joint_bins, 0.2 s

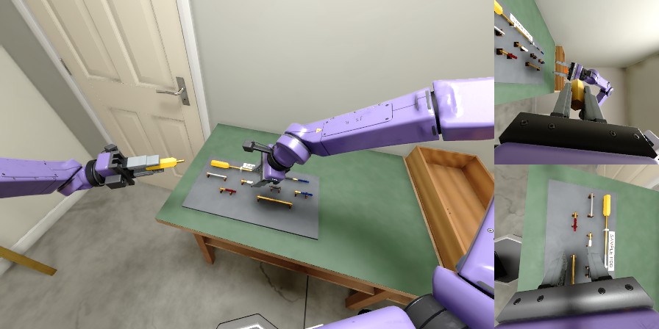R joints 146 32 27 120 112 29 -32, 505 -128 163, 35 32 -88, 93 -24 28, 39. L joints 132 22 2 93 102 -106 153, 527 142 258, 0 -100 0, -18 0 98, 23. Torso joints 773. Base. Head -12 47. Camera 128 -15 638, 67 -14 -73, -21 -98 0

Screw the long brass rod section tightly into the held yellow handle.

98 193 131 123 141 130 77 107 136 131 130 126 124 130 151 1 128 128 128 128 128 128
